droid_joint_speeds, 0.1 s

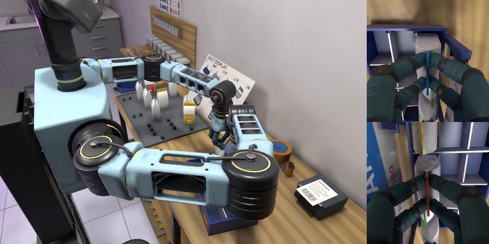R joints 98 46 -106 106 -91 77 74, 476 -175 162, 7 -1 -100, -97 24 -7, 0, tips 18 -7 130, 19 6 131, -19 6 130, -19 -6 131. L joints 86 6 -91 74 -98 85 56, 505 -37 162, 7 -1 -100, 97 -21 7, 0, tips 19 6 130, 19 -6 130, -19 -6 130, -19 6 130. Torso joints 783. Base. Camera 63 -622 768, 35 74 -57, 90 -44 -1

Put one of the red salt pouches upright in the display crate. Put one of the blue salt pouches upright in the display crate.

[-0.07, 0.00, -0.08, 0.00, -0.09, -0.12, 0.02, 1.00, 0.000, 0.000, 0.000, 0.000, 0.000, 0.000, 0.000, 0.000, 0.000, 0.000, 0.000, 0.000, -0.07, 0.02, -0.08, 0.05, -0.09, -0.10, 0.04, 1.00, 0.000, 0.000, 0.000, 0.000, 0.000, 0.000, 0.000, 0.000, 0.000, 0.000, 0.000, 0.000, 0.002, 0.000, 0.000, 0.00]
